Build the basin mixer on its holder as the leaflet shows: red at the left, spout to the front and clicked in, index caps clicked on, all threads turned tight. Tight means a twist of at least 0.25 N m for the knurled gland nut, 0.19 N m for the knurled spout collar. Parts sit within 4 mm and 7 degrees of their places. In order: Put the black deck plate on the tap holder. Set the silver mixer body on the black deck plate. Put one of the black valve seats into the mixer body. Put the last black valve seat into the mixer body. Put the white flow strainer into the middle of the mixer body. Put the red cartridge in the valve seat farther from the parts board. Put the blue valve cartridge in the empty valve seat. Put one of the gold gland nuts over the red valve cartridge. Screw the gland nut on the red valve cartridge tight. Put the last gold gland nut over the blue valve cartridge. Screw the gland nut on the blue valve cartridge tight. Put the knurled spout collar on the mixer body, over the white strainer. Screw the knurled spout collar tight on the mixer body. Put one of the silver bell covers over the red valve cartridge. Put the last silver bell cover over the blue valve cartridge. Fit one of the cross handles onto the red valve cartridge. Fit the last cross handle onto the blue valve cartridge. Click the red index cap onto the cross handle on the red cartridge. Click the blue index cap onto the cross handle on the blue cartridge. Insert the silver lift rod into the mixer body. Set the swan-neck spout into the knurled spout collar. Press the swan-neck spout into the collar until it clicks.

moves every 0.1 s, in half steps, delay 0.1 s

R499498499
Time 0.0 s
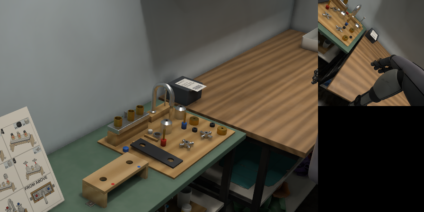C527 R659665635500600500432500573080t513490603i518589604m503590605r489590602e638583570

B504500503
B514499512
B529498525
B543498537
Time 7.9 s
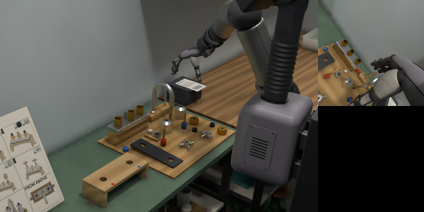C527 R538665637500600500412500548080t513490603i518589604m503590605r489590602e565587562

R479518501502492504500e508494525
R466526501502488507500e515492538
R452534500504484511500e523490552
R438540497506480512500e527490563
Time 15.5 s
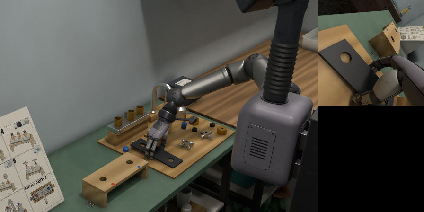C527 R517729614495600504441500419059t513504605i520575605m505575605r491534556e596652634

Rt499500500i500496500m501500500
Rt499501500i499500500m500499500
Rt500506500i500499500m500497500r500500499
Rt501511500i500497500m500495499r500500497
Rt501513500i500495500m500494499
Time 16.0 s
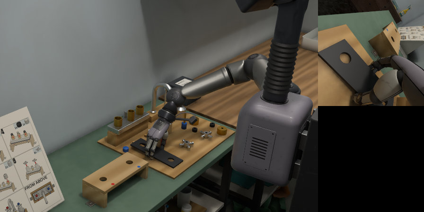C527 R517729614495600504441500419057t513504604i520574605m505574605r491534555e596652634

R500492497
R500482497t500512499i499494500m500493499r500500498
R500466497500510500500r500500498
R498450496498524499500r500500498
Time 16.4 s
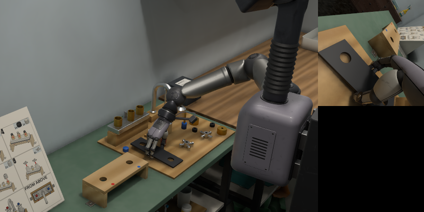C527 R517728613495600504441501419055t513505605i520574605m505573605r491534552e597652634

R496440492497536500500t501512500r500500498
R491436485497546500500e533476501
R488440477497550500500r500500498
R483446471497552500500
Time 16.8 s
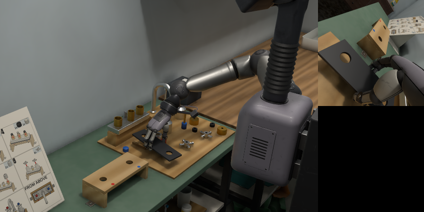C527 R516719612496600504427500432055t513505605i520573605m505573605r491534550e601648635

R476454463497552500500r500501498
R472462455497552500500
R466470447497552500500
R464478440497552500500e460484499
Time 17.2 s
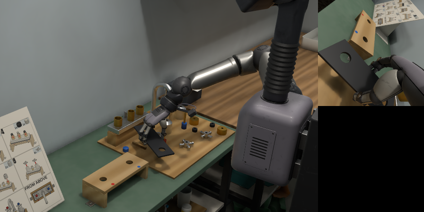C527 R513712607497600504411499454055t513505605i520573605m505573605r491535548e602644634

R459486433497552500500i500494500r500501499
R456490431497554500500
R452492428496554502500
R452492428496554502500
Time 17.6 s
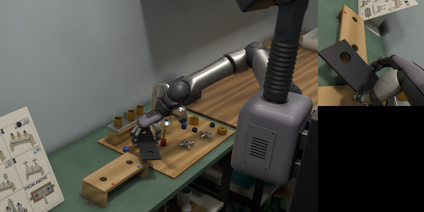C527 R506710597499600504402500481055t513505605i520573605m506573605r491536547e594642634

R452492428496554502500
R452494428496554502500
R454494427499554502500
R454494427499554502500e396512457
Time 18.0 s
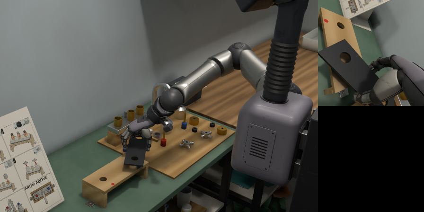C527 R499710587500600502400499509055t513505605i520573605m506573605r491536547e580642631

R454494427499552502500
R455494428497552500500
R456498431497552500500
R459502433497552500500
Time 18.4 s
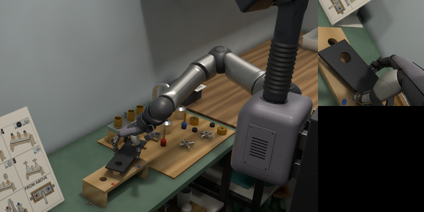C527 R492709576500600501407500537055t513505605i520573605m506573605r491536547e563644624

R464514443499544502500
R475526457499530502500
R486528473
R496522486
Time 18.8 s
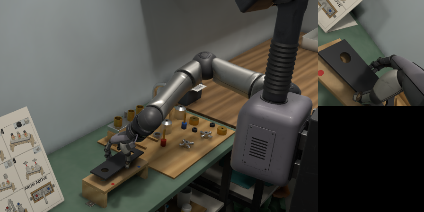C527 R486711567500600500418500557055t513505605i520573605m506573605r491536547e550646614

R498510493500502500500
hold
hold
hold
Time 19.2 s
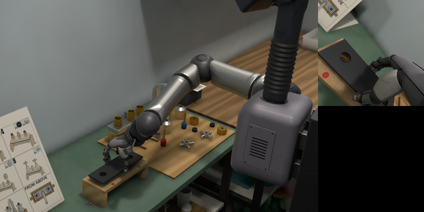C527 R486714566500600500419500558055t513505605i520573605m506573605r491536547e548647612

hold
R502502501e503508505
R503504503499500502500
R504508501
R503510500
R501510498
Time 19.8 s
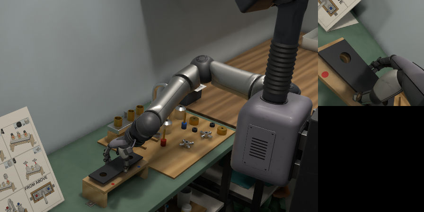C527 R486714567499600499419500558055t513505605i520573605m506573605r491536547e549649612

R501510498
hold
R501504498t500509500i500496500m499495500
Rt500503500i500499500m500498500
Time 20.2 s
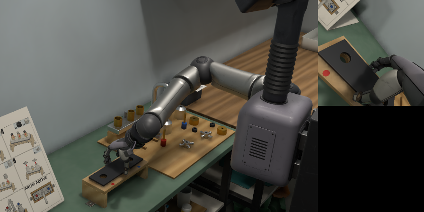C527 R486716567499600499419500558055t513505605i520573605m506573605r491536547e549649612

Rt500499500i500501500m500501500
Rt500498500i500502500m500502500
Rt500497500i500504500m500504500
Rt500496500i500505500m500505500
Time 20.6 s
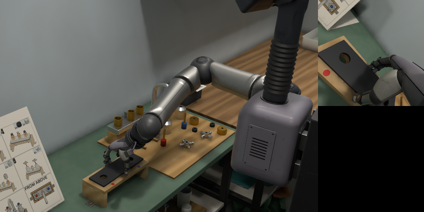C527 R486716567499600499419499558058t513503605i520574605m505574605r491536547e549649612

Rt500495500m500507501r500499504
Rt499495500i500503500m500507501r500498505
Rt499497500m500507501r500498506
Rt499500500m500507501r500499504
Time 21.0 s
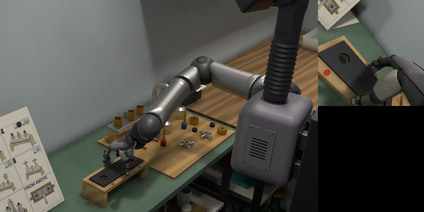C527 R486716567499600499419499558067t513498605i520579605m505577605r492535550e549649612

Rm500506500r500500503
Rr500500502
Rt500501500
hold
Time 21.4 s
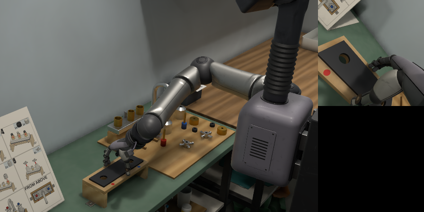C527 R486716567499600499419499558070t512498605i520580605m505582605r492534555e549649612

hold
R500492500t500498500i500502500m500504500
R500480503t500501500i500498500m500499501
R500470526t500504500m500497500
R503464554t500510501i499495501m500493500r500500498
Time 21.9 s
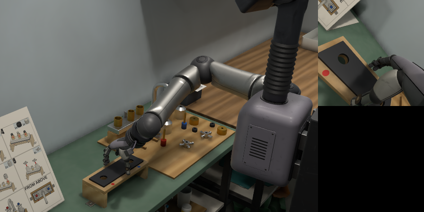C527 R486715567499600499419500558071t512498605i520580605m505584605r492534555e549649612

R507464590t500501500i500499500m500498500r500500501e558480552
R509466620m500498500r500500501e576478561
R512468638e589482564
R510468647e593482560
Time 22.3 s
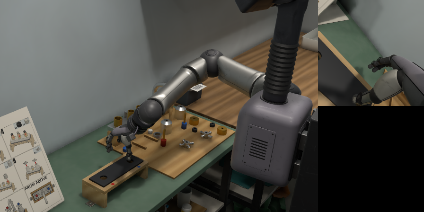C527 R487709581499600499419500558064t512502605i520578606m505579605r492534556e556645619

R512468648501500498500e588488550
R510468650e584488542
R512470648e578494534
R512470648
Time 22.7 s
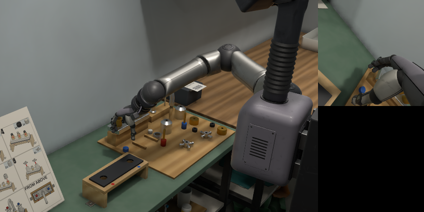C527 R489705604500600499419500558065t512501605i520578605m505578605r492534556e570643628

R510468647
R510468647502502501500
R510472644
R510478637503502500500
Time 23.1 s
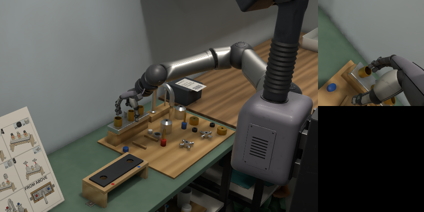C527 R490700627500600499419500558065t512501605i520578605m505578605r492534556e581642632

R509496607
R506516572e510514503
R503522538e506518502
hold
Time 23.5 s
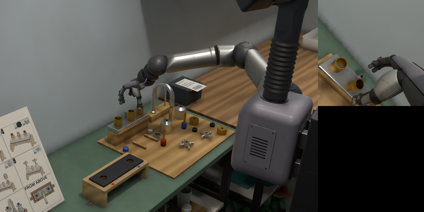C527 R491700644500600500419500559065t512501605i520578605m505578605r492534556e585642632

hold
hold
hold
R500518497
R500538497
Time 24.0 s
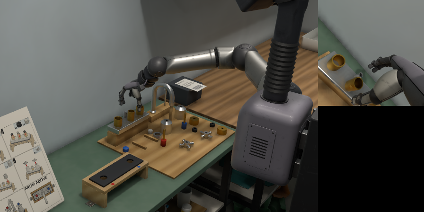C527 R491701646500600500419500559065t512501605i520578605m505578605r492534556e585643633

R498562496
R498570496500498500500
R498564496
R501550496
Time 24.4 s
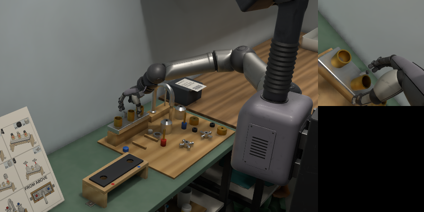C527 R491709645500600500419500559065t512501605i520578605m505578605r492534556e583646632

R500530497
hold
hold
hold
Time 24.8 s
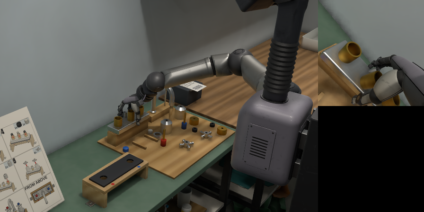C527 R491716645500600500419500558065t512501605i520578605m505578605r492534556e582648632

hold
Rt500504500i500496500m500495500
hold
Ri500496500m500495500
Rt500504500i500496500m500495500
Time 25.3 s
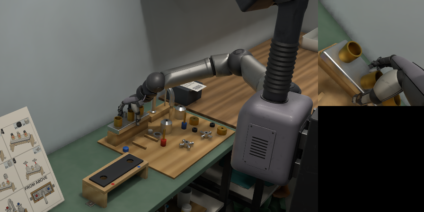C527 R491716645500600500419500558059t512503605i520575605m505575605r492534556e582648632

Rt500504500i500495500m500495500
Rt500504500m500499500
Rt500499500i499500500
Rt501513499i499494500m500493499r500500499
Rt502527496i499487499m500486497r500500497
Rt503536492i499481498m500482496
R501490496
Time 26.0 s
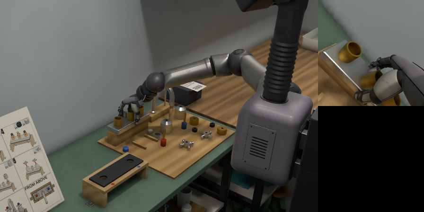C527 R491716645500600500419500558050t513508605i520571605m505571605r492534554e582648632

R500472497t503536490i498480497m499480495r500500498
R500454497r500500498
R500432497t502536490r500500498
R501420496
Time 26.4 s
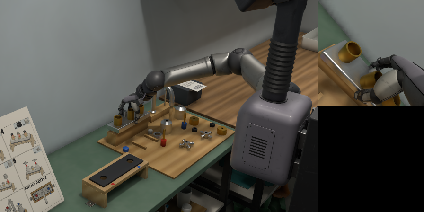C527 R491713646501600500419500558050t513508605i520571605m505571605r492534551e582647632

R501410496r500500498e516478503
R501412496e512478502
R502414491
R499426469r500501498
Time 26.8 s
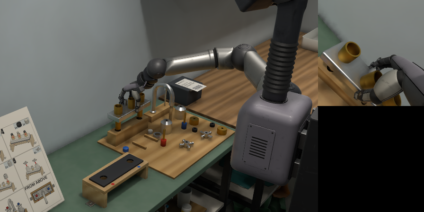C527 R491701645500600500419500558050t513508605i519571605m505571605r492534549e584644633

R497446431
R496468394
R494484370
R494492361i499481497r500501499e465494490
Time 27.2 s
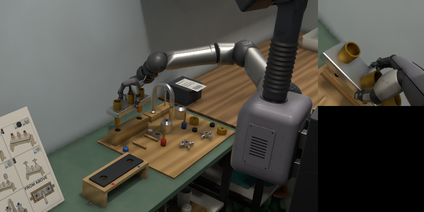C527 R490694635500600500419500558049t512508605i519571605m505571605r492535548e584640632

R495494357
R493494356
R494494354
R494494354
